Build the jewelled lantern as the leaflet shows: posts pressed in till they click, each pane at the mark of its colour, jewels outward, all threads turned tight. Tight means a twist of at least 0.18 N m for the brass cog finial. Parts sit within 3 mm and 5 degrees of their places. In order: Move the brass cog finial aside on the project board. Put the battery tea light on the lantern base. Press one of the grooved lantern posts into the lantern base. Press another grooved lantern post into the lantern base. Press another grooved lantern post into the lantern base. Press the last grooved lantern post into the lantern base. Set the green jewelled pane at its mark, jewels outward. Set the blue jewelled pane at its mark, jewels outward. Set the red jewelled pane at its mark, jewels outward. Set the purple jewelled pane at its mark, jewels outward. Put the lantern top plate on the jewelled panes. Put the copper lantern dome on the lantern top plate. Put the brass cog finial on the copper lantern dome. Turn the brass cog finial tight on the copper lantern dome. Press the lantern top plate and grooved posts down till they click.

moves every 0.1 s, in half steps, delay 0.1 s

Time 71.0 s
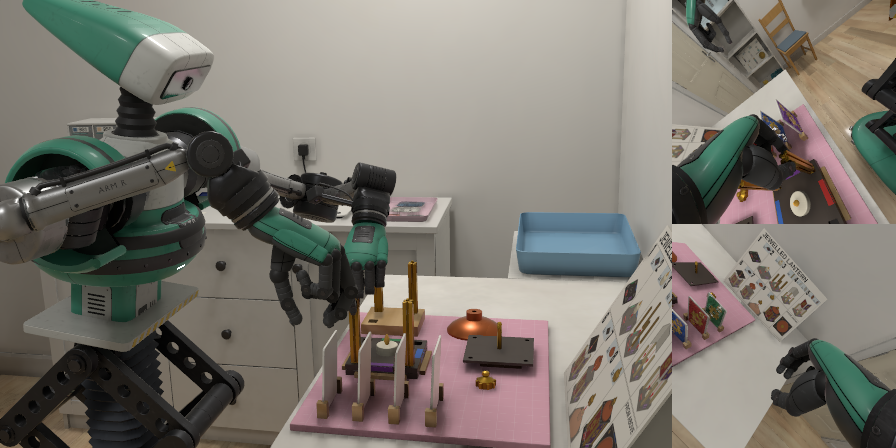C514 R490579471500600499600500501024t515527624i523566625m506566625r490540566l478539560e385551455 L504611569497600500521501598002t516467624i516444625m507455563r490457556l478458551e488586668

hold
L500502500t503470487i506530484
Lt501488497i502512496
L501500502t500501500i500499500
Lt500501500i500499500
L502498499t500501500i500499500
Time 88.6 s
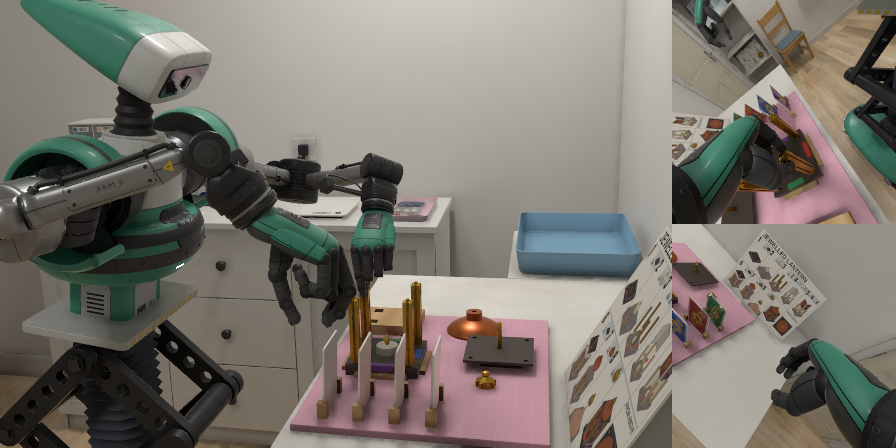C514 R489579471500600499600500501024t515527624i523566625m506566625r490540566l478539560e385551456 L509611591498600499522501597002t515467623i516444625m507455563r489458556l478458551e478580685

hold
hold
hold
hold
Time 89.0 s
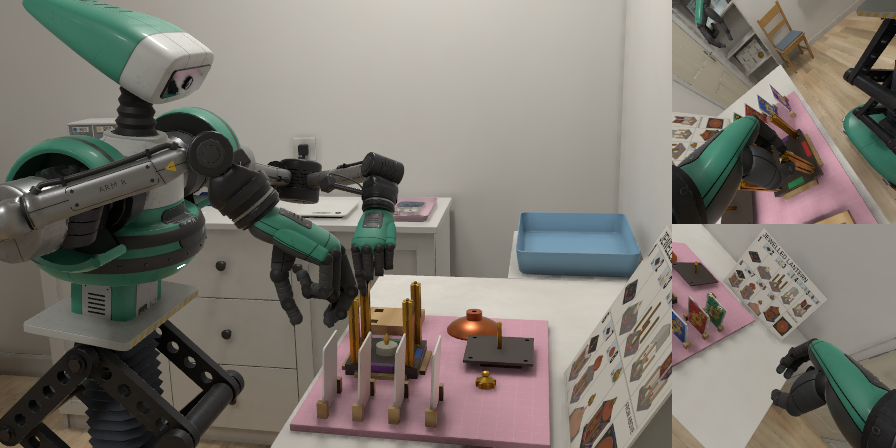C514 R490579471500600499600500501024t515527624i523566625m506566625r490540566l478539560e385551456 L509611591497600500522501597002t516467624i516444625m507455563r489458556l478458551e478580685

L499502498t503475490i505525488
L497500499t500494498i501506498
Lt500501500i500499500
L500498500t500501500i500499500
Lt501501500i500498500
L500496500t501501500i500498500
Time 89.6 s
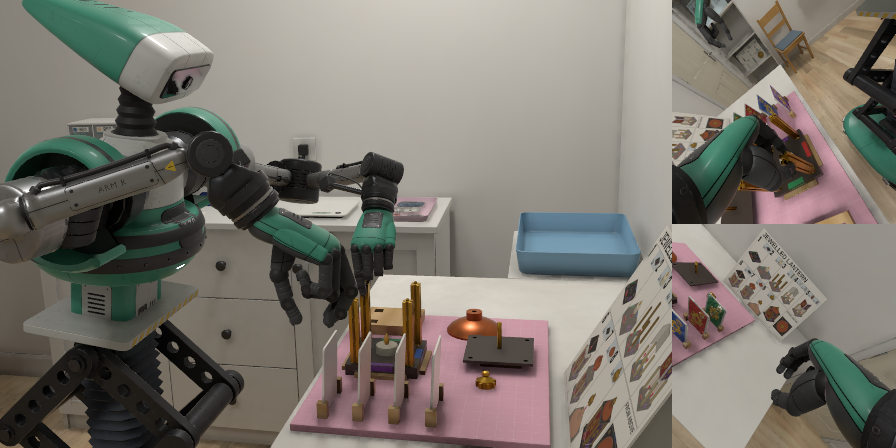C514 R490579471500600499600500501024t515527624i523566625m506566625r490540566l478539560e385551456 L509611591497600500522501597006t515470624i516442625m507455563r489458556l478458551e478580685

L500486500t500505500i499493500m500500502r500501502l500501501
L500474500t500505500i499493500m500503504r501503503l500502505
L499464498t499503500m500501507r500502506l500501504
L499460498t500499500m500500504r500501504l500501503
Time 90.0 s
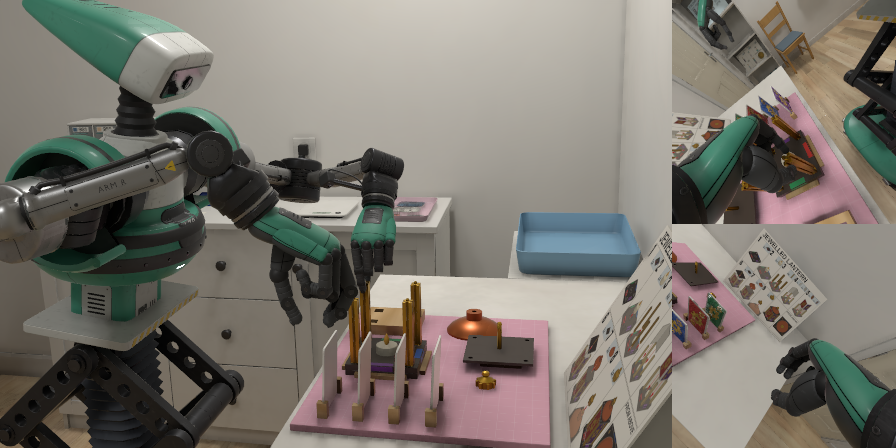C514 R490579471500600499600500501024t515527624i523566625m506566625r490540566l478539560e385551455 L509608591497600500522501597012t515473624i515436625m507456565r490459558l478460552e478579684

L500472500m499500503r500500503l501501504
L500488500m499500502r500500502l501501504
Lr500500502
Lm500500502r500500502
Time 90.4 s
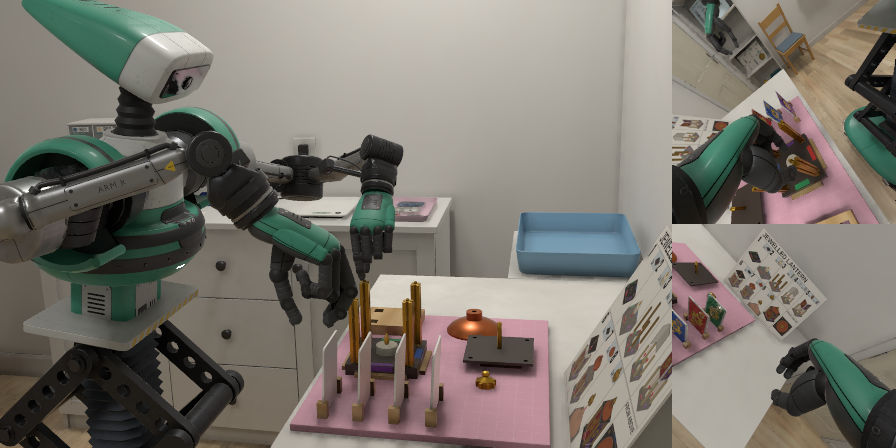C514 R490579471500600499600500501024t515527624i523566625m506566625r490540566l478539560e385551455 L509603591497600500522501597012t515473624i515433626m506457570r490460562l479461558e479578684

Lm500499503r500500502l500500501
Lt499504501i500495501m500499507
Lt499516502i501484502m499495524
Lt499529501i504471500m498473544
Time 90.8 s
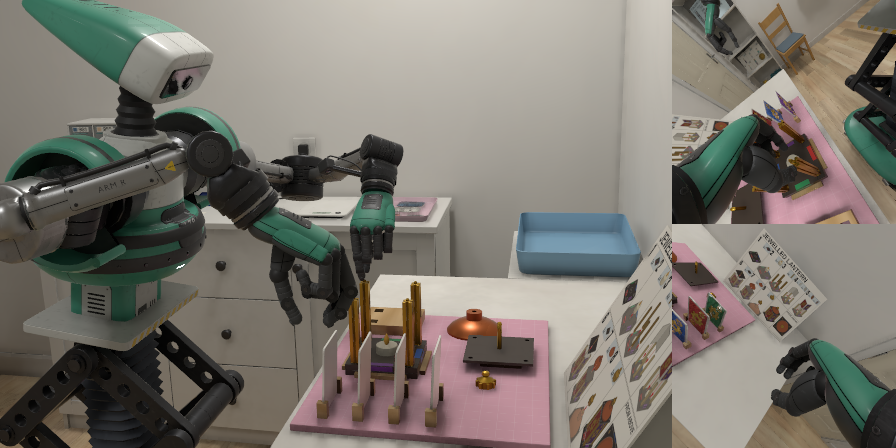C514 R490579471500600499600500501024t515527624i523566625m506566625r490540566l478539560e385551456 L509603591497600500522501597016t515475624i515430626m506457576r490460565l478461559e480578684

Lt500533499i507469498m498449546r500500501
Lt501525497i506478497m501444528
Li505489498m502466508
Lm502482500
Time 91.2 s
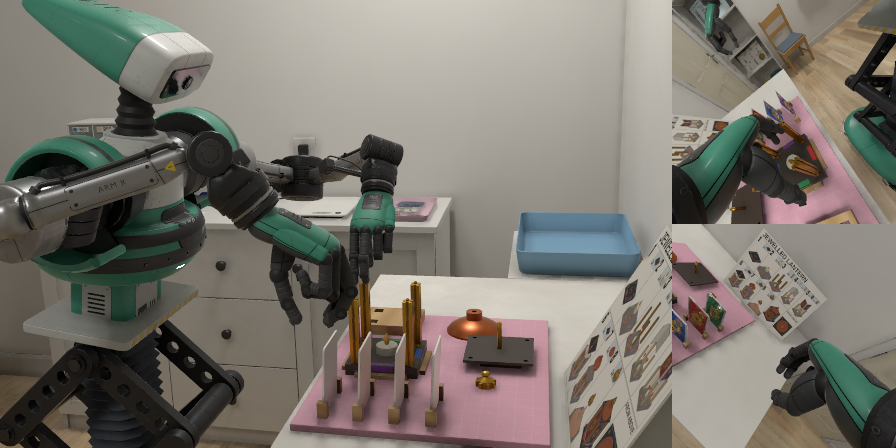C514 R490579471500600499600500501024t515527624i523566625m506566625r490540566l478539560e385551456 L509603591497600500522501597093t515509624i522397625m505405626r490460566l478461559e480578684

hold
hold
hold
L505486488t500492501i500503501m500503500
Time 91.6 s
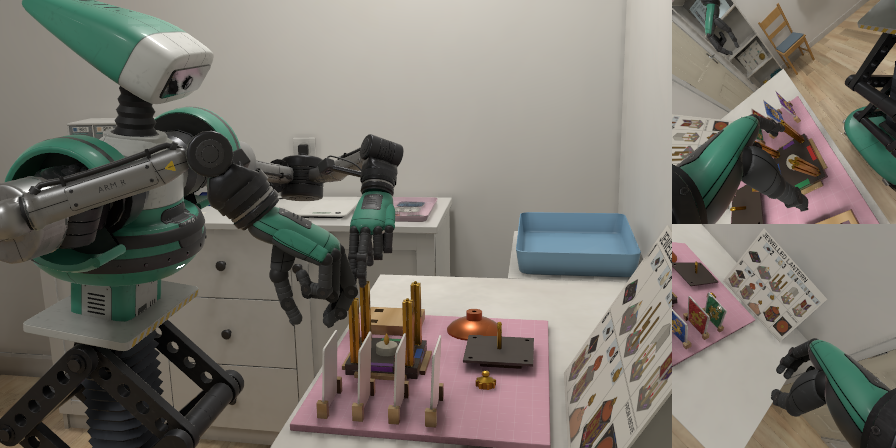C514 R490579471500600499600500501024t515527624i523566625m506566625r490540566l478539560e385551456 L509603591497600500522501597096t515512623i524395624m506394626r490460566l478461559e480578684

L511474474500498500500t500487501i500509501m500509500
L520478449500486500500t500485501i500512501m500511500
L527490431502472499500t500487500i500510500m500511500
L526500430502460499500t500487500i500509499m500511500
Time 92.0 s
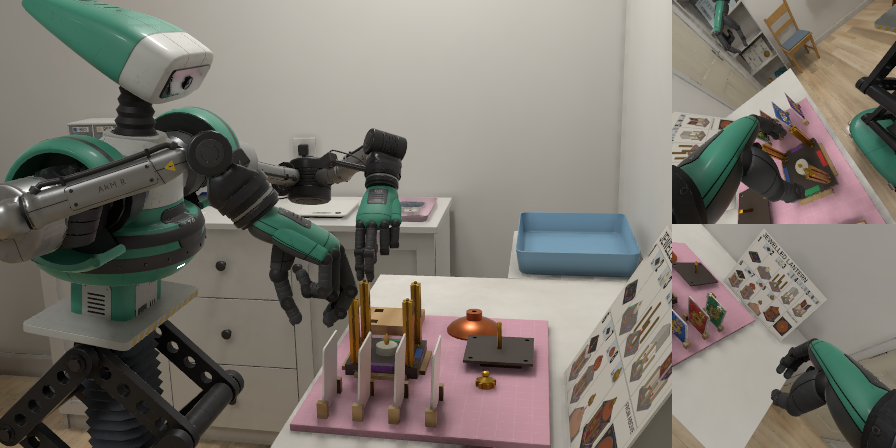C514 R490579471500600499600500501024t515527624i523566625m506566625r490540566l478539560e385551456 L512599584497600500516501599078t515498624i523406626m506403626r490460566l478461559e484579679

L524504435502452499500t500486500i500510500m500512500
L523506440499450498500t500484500i500511500m500512500
L522504443501448497500t500488500i500512500m500512500
L520506444501448497500t500491500i500511500m500512500
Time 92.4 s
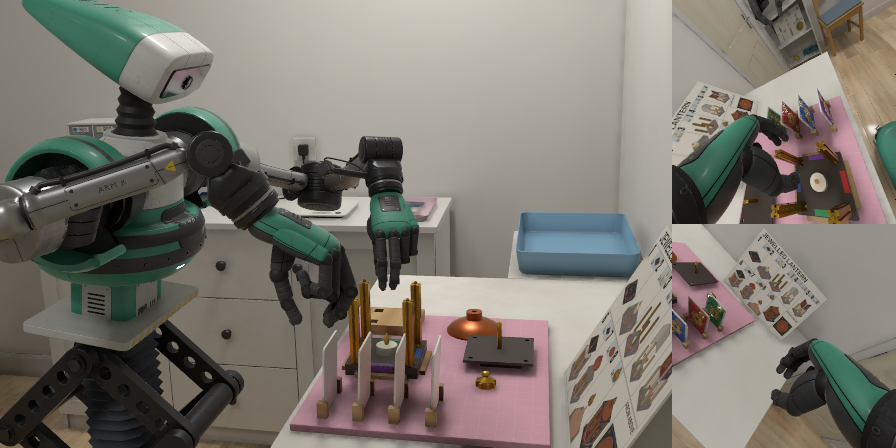C514 R490579471500600499600500501024t515527624i523566625m506566625r490540566l478539560e385551455 L517600570497600500483499598048t515481624i523418626m506418626r490460566l478461559e490580669

L520506444501448497500t500497500i500512500m500513500
L519506447501448497500t500498500i500506500m500506500
L519504447501448497500t500498500i500506500m500506500
L519506447501448497500t500498499i500503499m500502499
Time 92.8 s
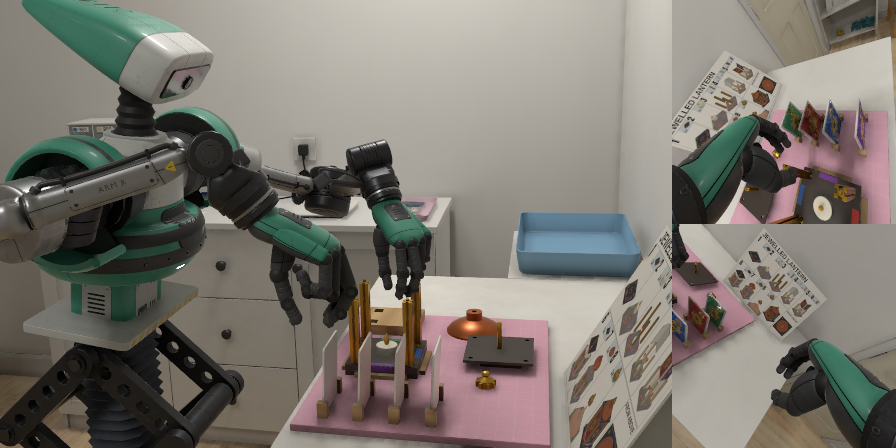C514 R490579471500600499600500501024t515527624i523566625m506566625r490540566l478539560e385551456 L521601559498600501448498585030t515475624i523430626m506430626r490460566l478461559e494581659

L521506446501448497500t501488497i500507498m500507497r500499498l501499498e521496432
L521506446501448497500t500499500i500501500m500501500r500499500l501500500e520492426
L520506444501446497500t500493498i500504499m500504499r500500499l500500499
L521508441502446499500t499505502i500498501m500498502r500500501l500500501
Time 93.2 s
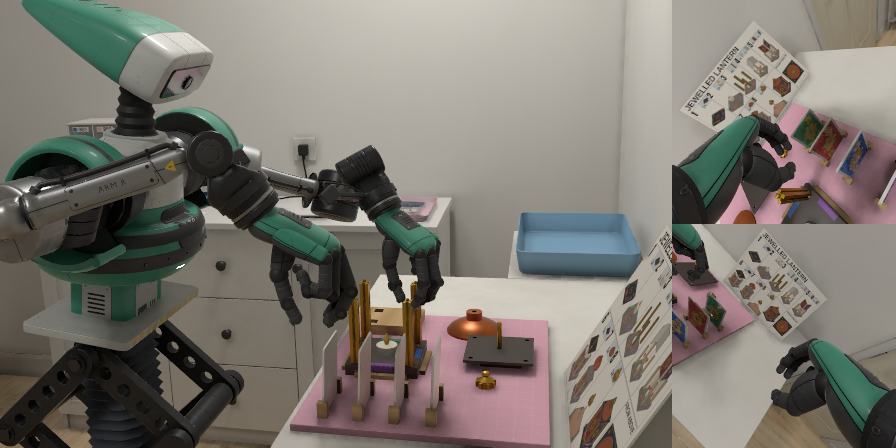C514 R490579471500600499600500501024t515527624i523566625m506566625r490540566l478539560e385551456 L526602548499600501420499560019t516469623i523435625m506435624r490459565l479461559e499581645

L524508438502450499500m500499501r500500501l500500501
L526516434502458499500
L526524434501466497500
L519534451501480497500
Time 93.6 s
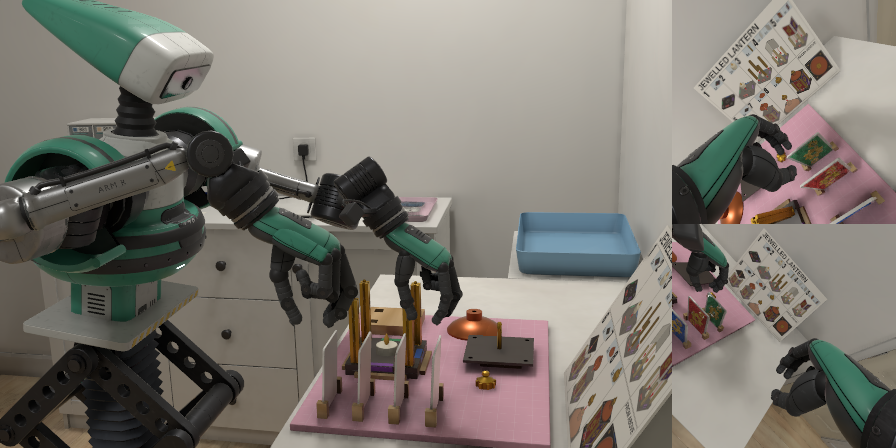C514 R490579471500600499600500501024t515527624i523566625m506566625r490540566l478539560e385551455 L531605534498600501405498531024t515473625i523434625m506434626r490460566l479461560e500580626

L510536472
L504524491
hold
hold
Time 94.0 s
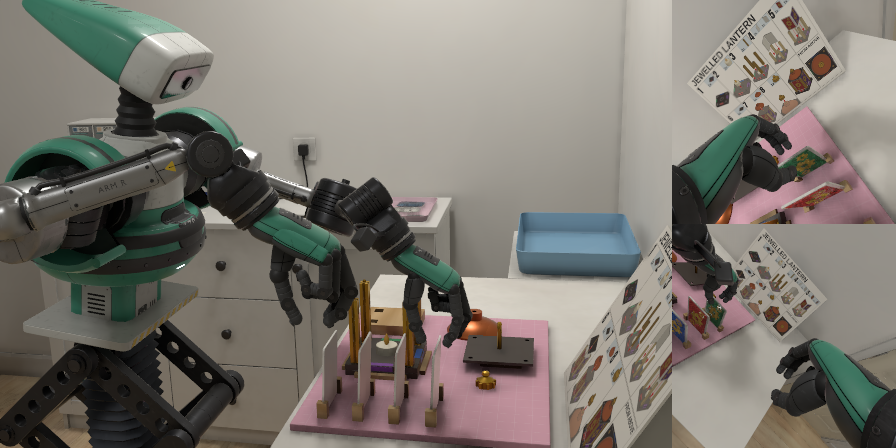C514 R490579471500600499600500501024t515527624i523566625m506566625r490540566l478539560e385551455 L533610529499600502403499525024t515473625i523434625m506434626r490460566l479461560e498580618

L500500500
L500502500t500495500i500503500m500503500
L501510502497500499500t500493500i500505500m500506500
L502520504495498498500t500493500i500505500
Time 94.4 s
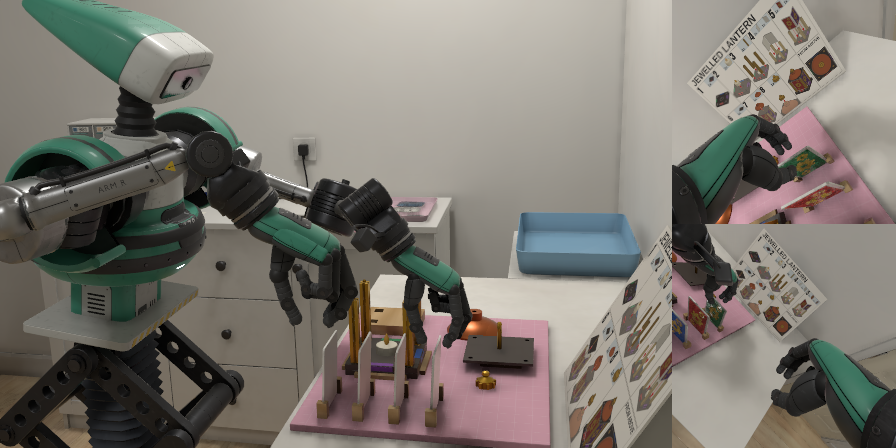C514 R490579471500600499600500501024t515527624i523566625m506566625r490540566l478539560e385551456 L533611529499600501403499525021t515471625i523435625m506435626r490460566l479461560e498581618

L502526504t500494500i500505500m500506500
L501528502t500494500i500505500m500506500
L500518500t500494500i500505500m500506500
Lt500494500i500505500m500506500
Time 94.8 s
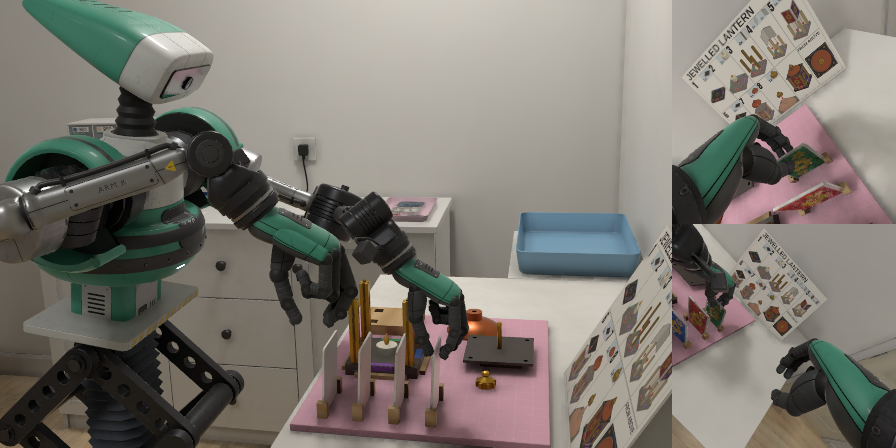C514 R490579471500600499600500501024t515527624i523566625m506566625r490540566l478539560e385551456 L533616529500600499403500525006t515463625i523441626m506443626r490460566l479461560e497584620

Lt500495500i500506500m500506500
Lt500498499i500506500m500501499
Lt500494498i500501499m500503498
Lt501488496i499502498m500504497r500500498l500500498
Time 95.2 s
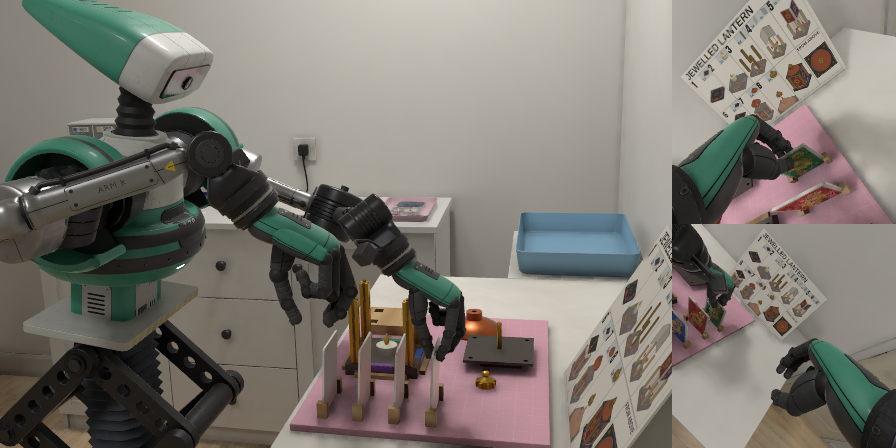C514 R490579471500600499600500501024t515527624i523566625m506566625r490540566l478539560e385551455 L533616529500600499403500525000t515462626i524447626m506446626r490460566l479461560e497584620

Lt502484494i499504497m499507497r500500497l501500497
hold
Li499506498m499508496r500500497l501499497
Lr500500497
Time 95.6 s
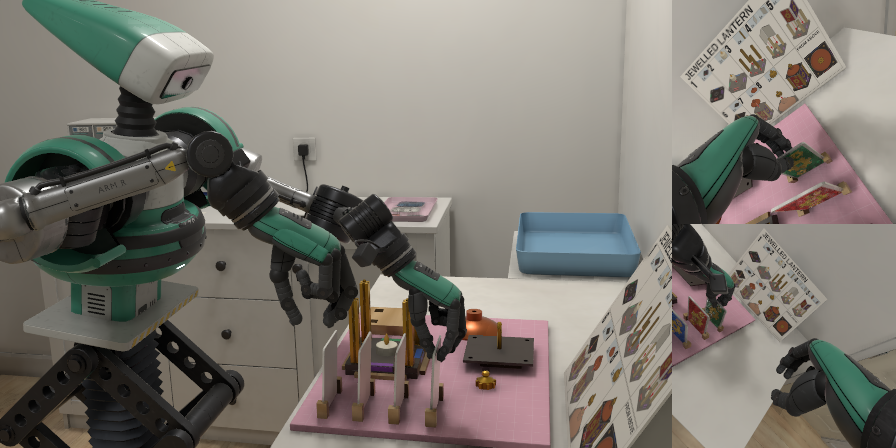C514 R490579471500600499600500501024t515527624i523566625m506566625r490540566l478539560e385551456 L533616529500600499403500525000t515459624i524446625m506446626r490460563l479461557e497584620

L500496500t501487496m500507497l500500498
L500482500t501488496i498505498r500500497l500500498e504486500
L500460500t501489496i499504498m500506497l500500498
L500432500t501490496r500499497l500499498
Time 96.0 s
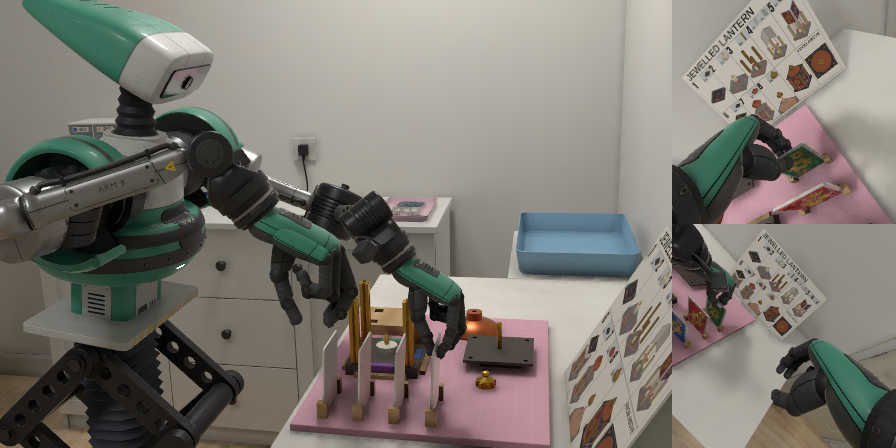C514 R490579471500600499600500501024t515527624i523566625m506566625r490540566l478539560e385551456 L533614529500600499403500525000t515460625i524446625m506446626r490460560l479460554e497583620

L498412501t501490497l500499498
L500396500i499503499m499505498
L500392500500502500500t501490497r499499499l500499499
L499394503500510500500e515434499
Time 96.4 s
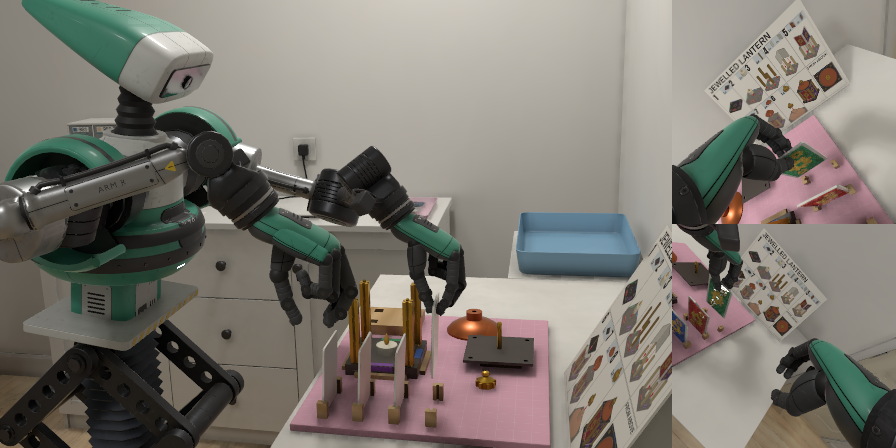C514 R490579471500600499600500501024t515527624i523566625m506566625r490540566l478539560e385551456 L533596529500600499403500525000t515460625i524445625m507446626r490459558l479459552e499576618

L497402511500520500500t501491497i499504499r500499499e517430518
L493426533501534497500e516458548
L490454553499546498500e512494573
L487482566499550498500
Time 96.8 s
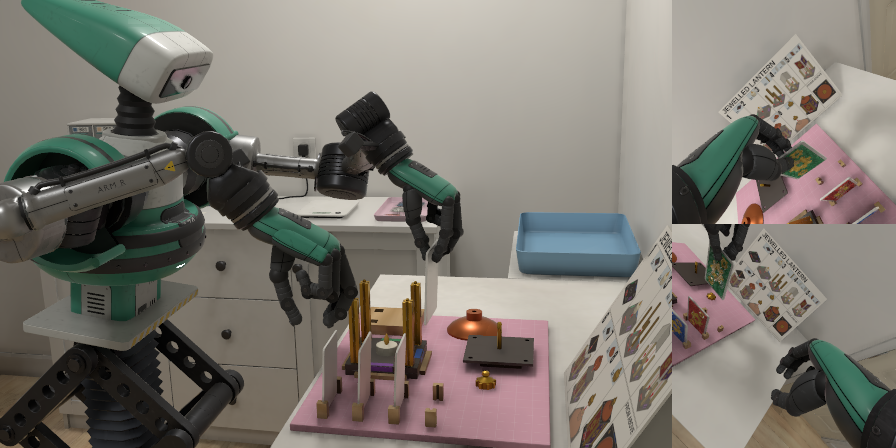C514 R490579471500600499600500501024t515527624i523566625m506566625r490540566l478539560e385551456 L532578534501600499409502542000t515460625i524445626m506446626r490458557l478458552e502564621

L486494568497552499500
L485504569497552499500e490540584
L486504567497550499500
L486504564497550499500
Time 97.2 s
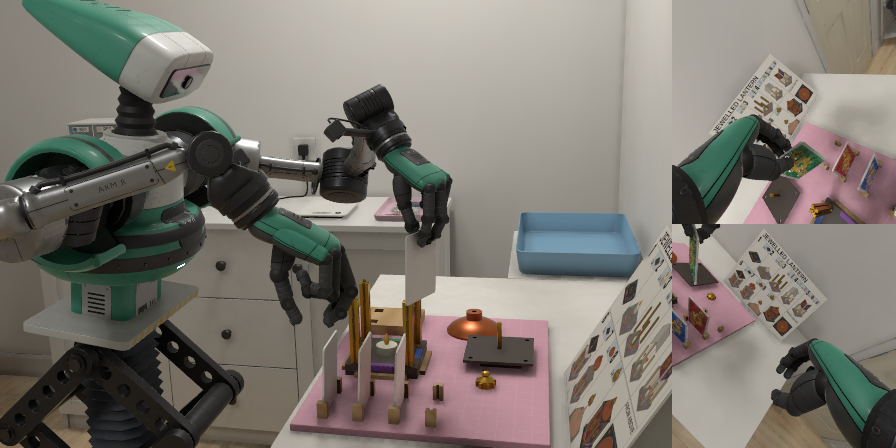C514 R490579471500600499600500501024t515527624i523566625m506566625r490540566l478539560e385551456 L529577547502600497430504572000t515460625i524445626m506446626r490458557l478458552e502569639

L486502564497552499500
L487504566497552499500
L487504566497550499500t500492497r499499500
L487504566498550501500
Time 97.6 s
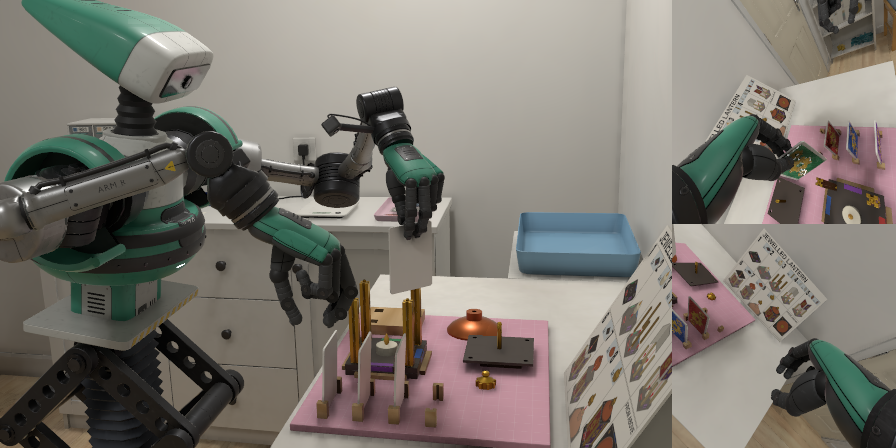C514 R490579471500600499600500501024t515527624i523566625m506566625r490540566l478539560e385551456 L527577561502600495461506592000t515460625i524445626m506446626r490458557l478458552e499574653

L487502566498552501500m500504498
L487504570498552501500
L486506576498550501500
L484506581498544501500
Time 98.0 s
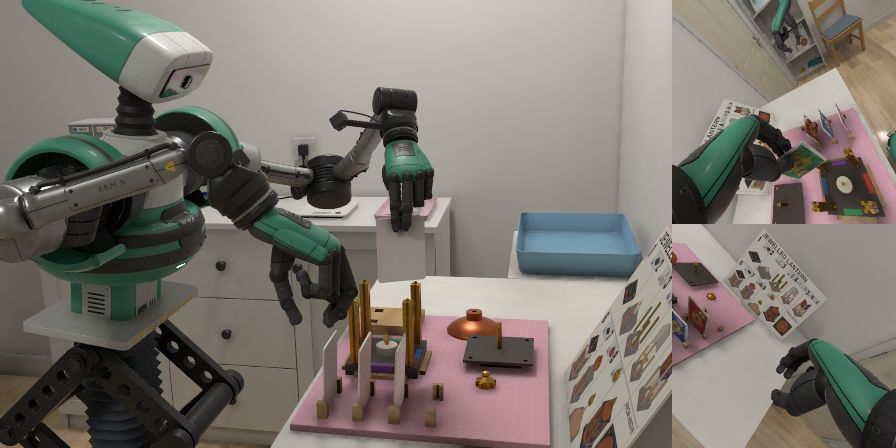C514 R490579471500600499600500501024t515527624i523566625m506566625r490540566l478539560e385551456 L524578575501600493497507600000t515460625i524445625m507447626r490457557l478458552e494577663

L483508579499536503500
L487516561499522503500
L493522538
L496518518
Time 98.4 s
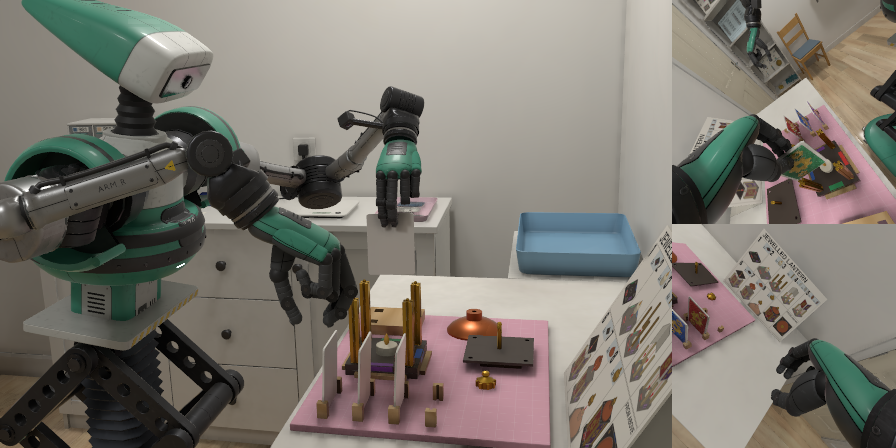C514 R490579471500600499600500501024t515527624i523566625m506566625r490540566l478539560e385551456 L521580589499600491518509598000t515460625i524445625m507447626r490457557l478458552e489578672

hold
hold
hold
L500504496504514500500
L498508492506526499500
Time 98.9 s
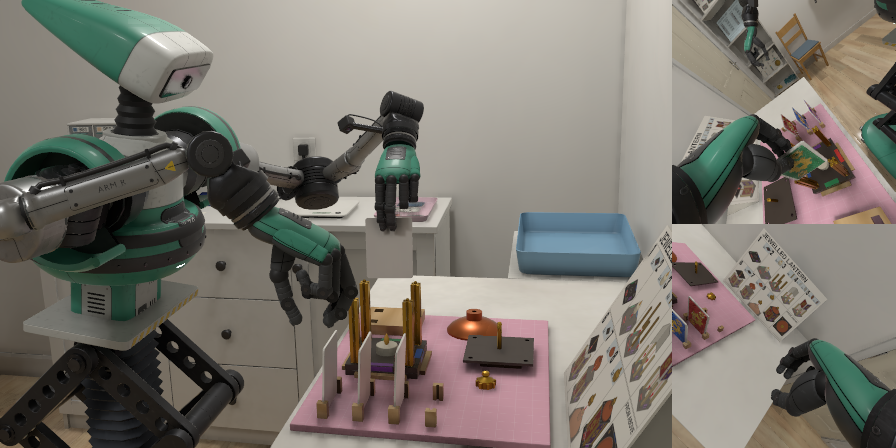C514 R490579471500600499600500501024t515527624i523566625m506566625r490540566l478539560e385551456 L520582590498600492518509598000t515460625i524445625m507447626r490457557l478458552e487579674

L498508492504522500500
L498506496
hold
hold
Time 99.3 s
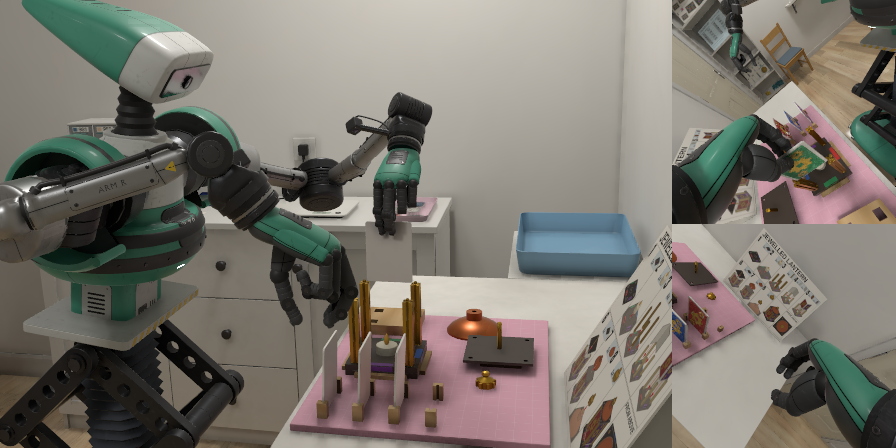C514 R490579471500600499600500501024t515527624i523566625m506566625r490540566l478539560e385551455 L520583589497600495531506595000t515460625i524445625m507447626r490457557l478458552e490579670

hold
hold
L502502499499498498500
hold
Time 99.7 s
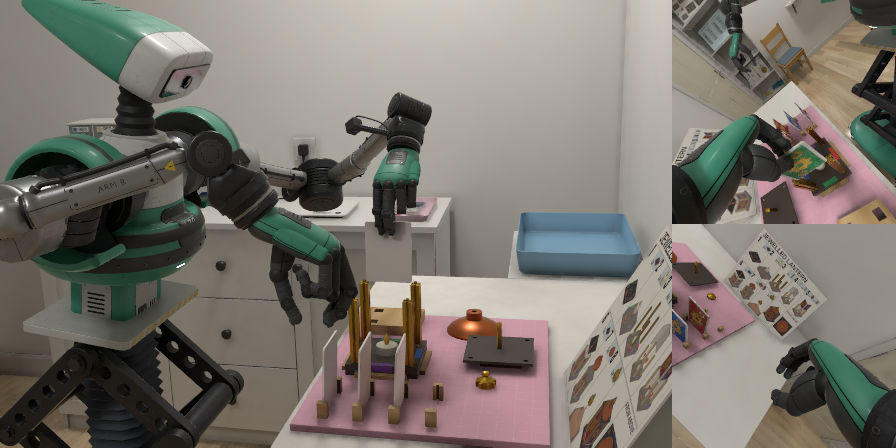C514 R490579471500600499600500501024t515527624i523566625m506566625r490540566l478539560e385551456 L520583589497600495531506595000t515460625i524445625m507447626r490457557l478458552e489579670

L500504500
L500506500
L500510500
L500510500
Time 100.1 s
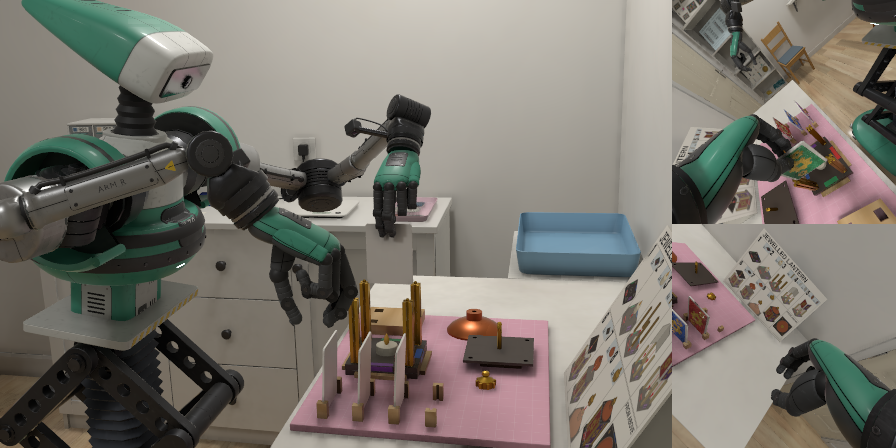C514 R490579471500600499600500501024t515527624i523566625m506566625r490540566l478539560e385551456 L520584589498600494530506595000t515460625i524445625m507447626r490457557l478458552e489580671

L498510501
L498510501
hold
hold
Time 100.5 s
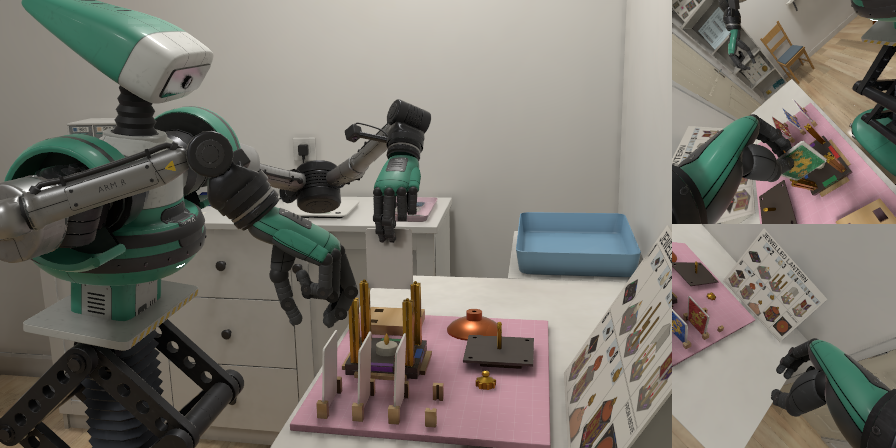C514 R490579471500600499600500501024t515527624i523566625m506566625r490540566l478539560e385551456 L520587589498600495530506595000t515460625i524445625m507447626r490457557l478458552e488581671

hold
L500514500r500500501
L500532500t500493498i500503499l501501501
L498546501r500501501
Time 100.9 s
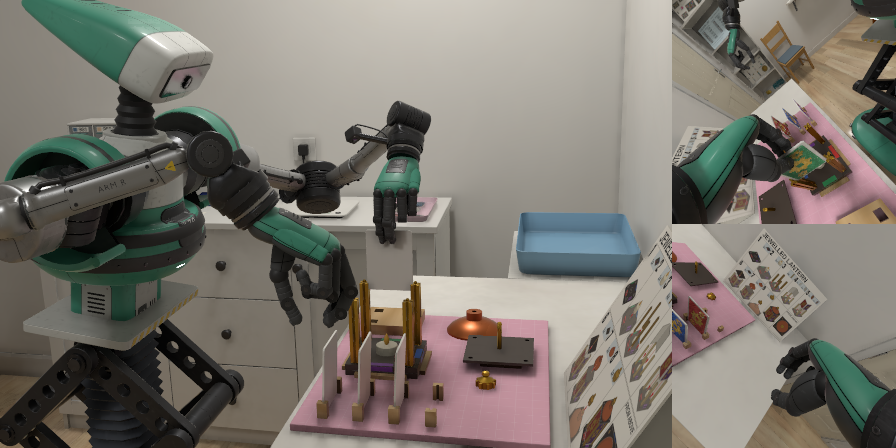C514 R490579471500600499600500501024t515527624i523566625m506566625r490540566l478539560e385551456 L520588589498600494530506595000t515460625i524445625m507447626r490457557l478458552e488581671

L498550501r500501501l500501502
L498548501t500493498i499502499m499503498r500501501
L500540500r500500501
L500524500m500503499r500500501l501500501
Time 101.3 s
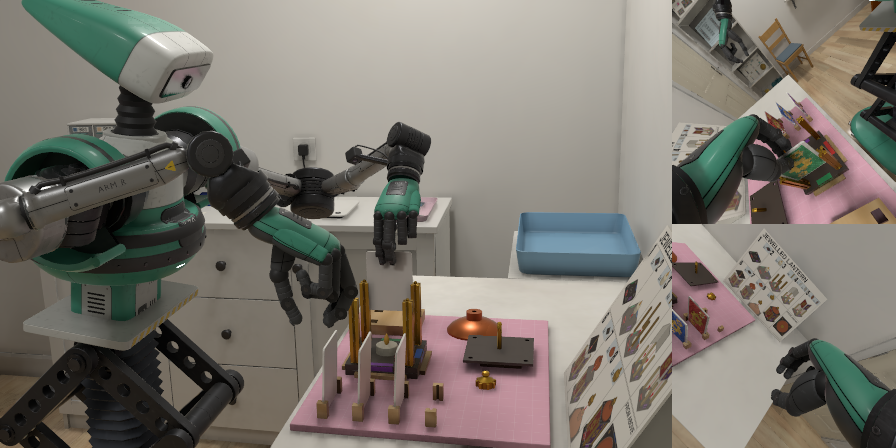C514 R490579471500600499600500501024t515527624i523566625m506566625r490540566l478539560e385551456 L520598589498600495530506595000t515460625i524445625m506447626r490458559l478460553e485585673

Lt501494498
Lr500500501
hold
L500500500
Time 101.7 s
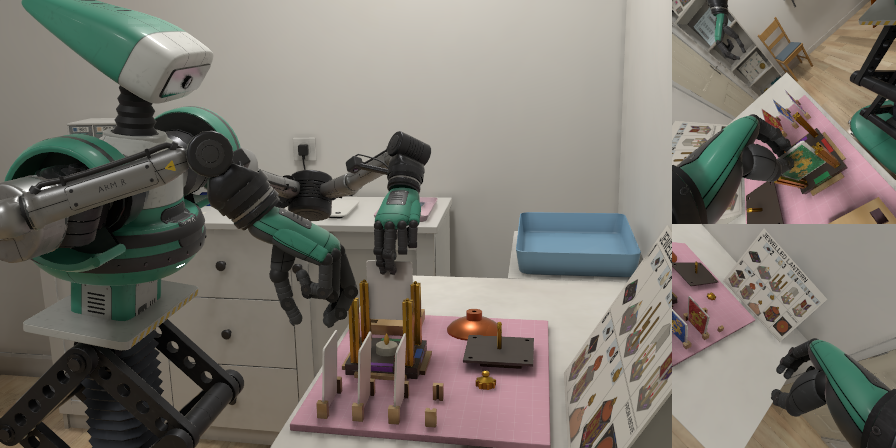C514 R490579471500600499600500501024t515527624i523566625m506566625r490540566l478539560e385551456 L520601589498600494530506595000t515460625i524445625m507446626r490458560l479460554e484586674

L499510498
L499522498
L497534499
L498540501e490506507
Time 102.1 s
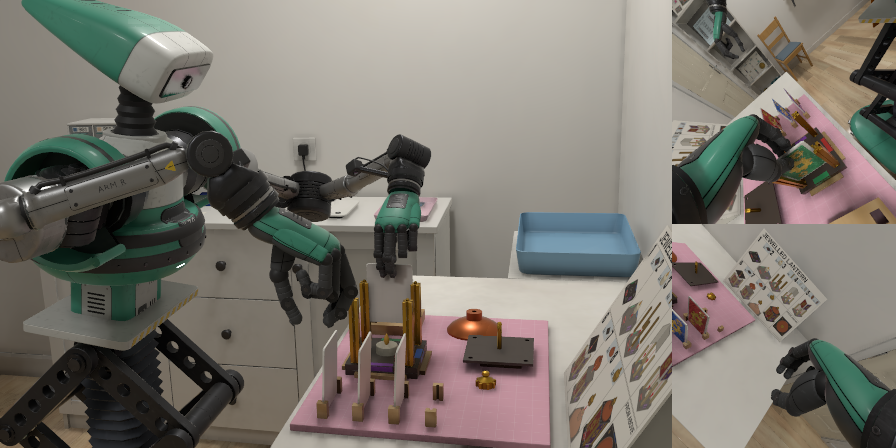C514 R490579471500600499600500501024t515527624i523566625m506566625r490540566l478539560e385551456 L520603589498600495530506595000t515461625i524445625m507447626r490458560l479460554e483587674

L498536501e492504506
L500526500500500500500
L500518500
L500514500
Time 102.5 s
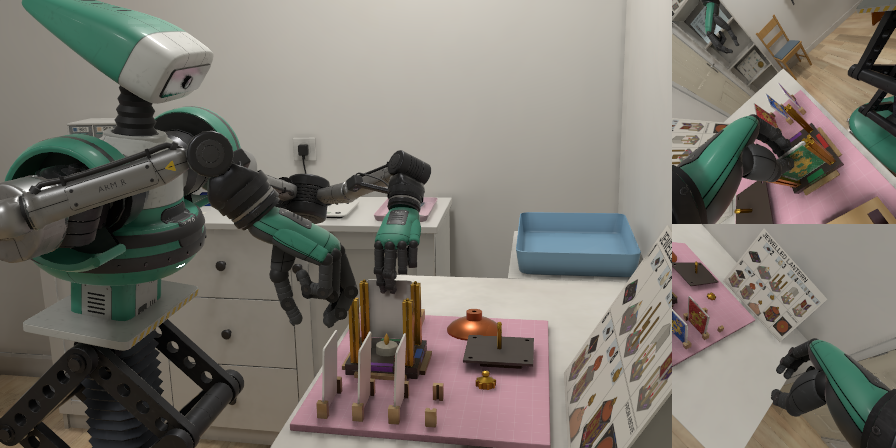C514 R490579471500600499600500501024t515527624i523566625m506566625r490540566l478539560e385551456 L520610589498600495530506595000t515461625i523445625m507447626r490458560l479460554e482588675

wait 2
Lt500495499i500501500m499502499
L499500498t500498500m500501500
Lt500501500i500499500m500499500
L500498500t500501500
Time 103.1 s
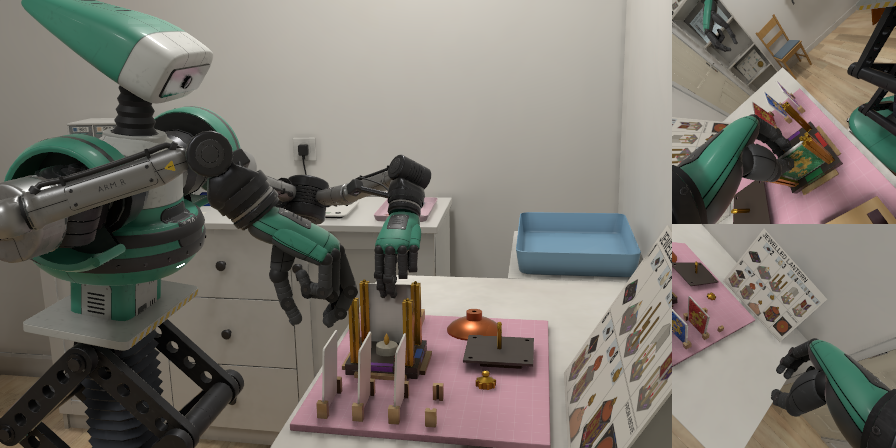C514 R490579471500600499600500501024t515527624i523566625m506566625r490540566l478539560e385551456 L520612589498600494530506595000t515461625i524445625m506447626r490458560l479460554e481588675

L500498500t500502500i500497500m500498500
L500494500t500502500i500497500m500497500
L500482500t500506499i500494500m500493500r500500501l500500501
L498468496500498500500t500510499i500489500m500489499r500500502l500501502
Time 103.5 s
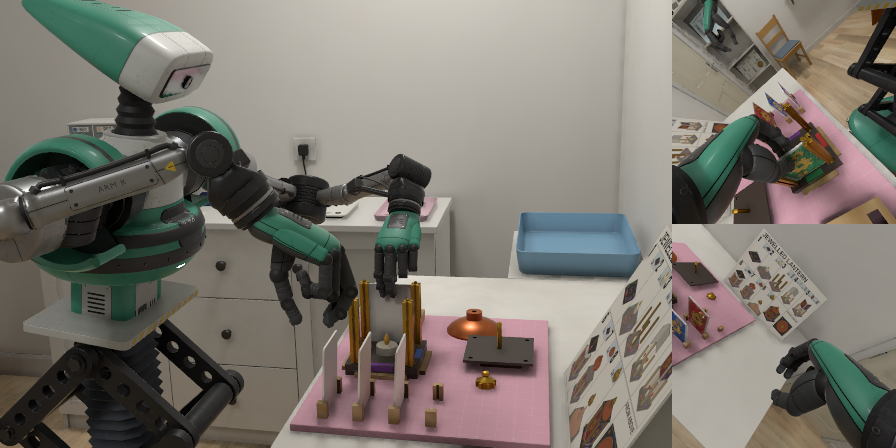C514 R490579471500600499600500501024t515527624i523566625m506566625r490540566l478539560e385551456 L520611589498600495530506595005t515464625i524442625m507444626r490458560l479460554e481588675

L493458479500486500500i500492500l500501504
L490454460502474499500t500505500m500494500r500500502l501501503
L485466447502460499500r500500502
L483482439502450499500r500500502l500500502
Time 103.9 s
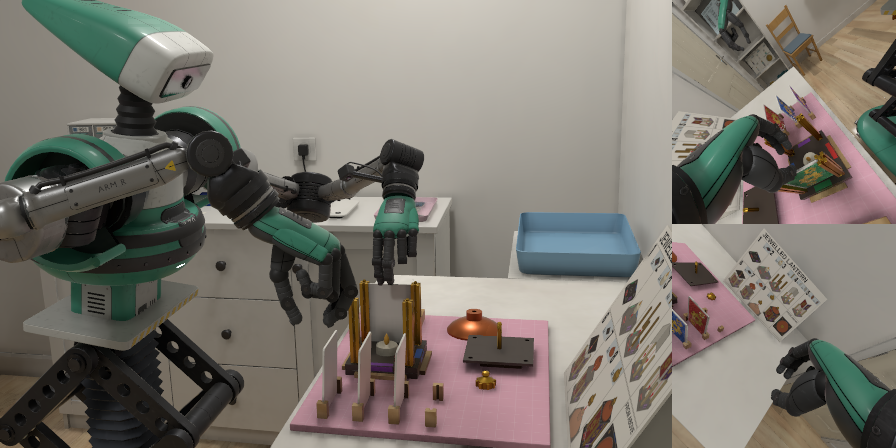C514 R490579471500600499600500501024t515527624i523566625m506566625r490540566l478539560e385551456 L519603583499600495518505598024t515473624i524434625m507434625r490458563l479461558e483587674

L482492440502446499500r500500502
L483494443502446499500l500500501
L484496445502446499500r500501501
L484496445503446501500r500501501
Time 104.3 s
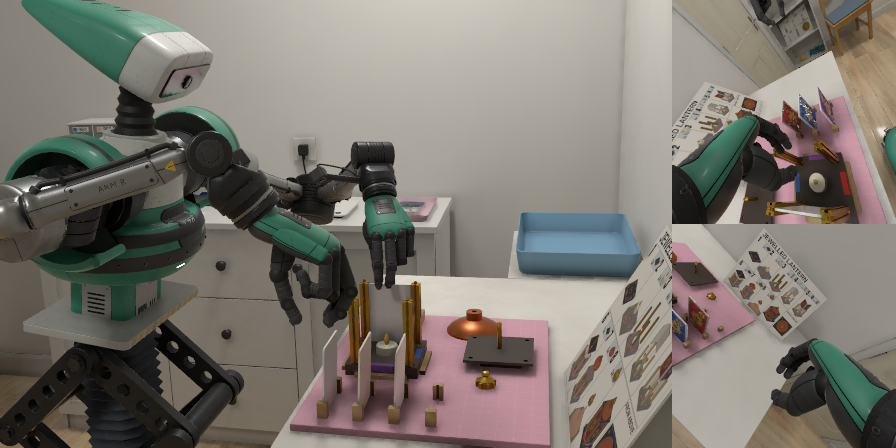C514 R490579471500600499600500501024t515527624i523566625m506566625r490540566l478539560e385551455 L515601571501600497479503598024t515473625i524434625m507433625r490458565l478461560e486587670

L484496445503446501500
L485496447502446499500
L485496447502446499500
L485496447501446502500
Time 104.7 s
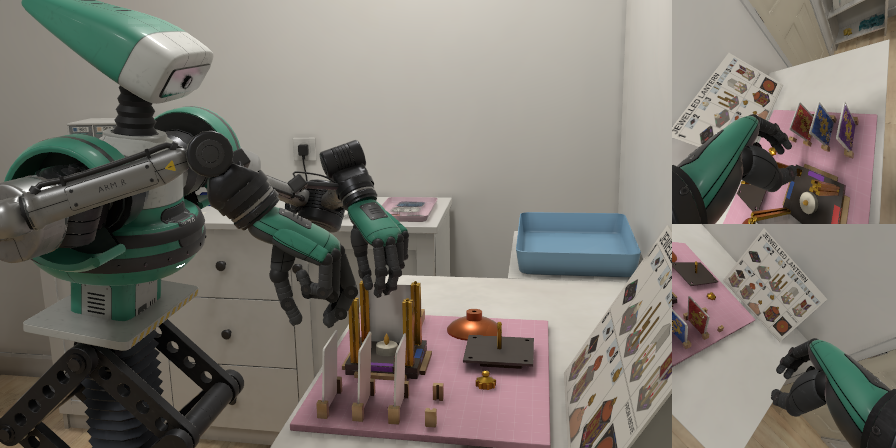C514 R490579471500600499600500501024t515527624i523566625m506566625r490540566l478539560e385551456 L512600560502600499443502582024t515473625i524434625m507433625r490459566l478461560e491589659

L484496445501446502500
L484496445503446501500
L484498440503446501500
L483504439503448501500e510488400
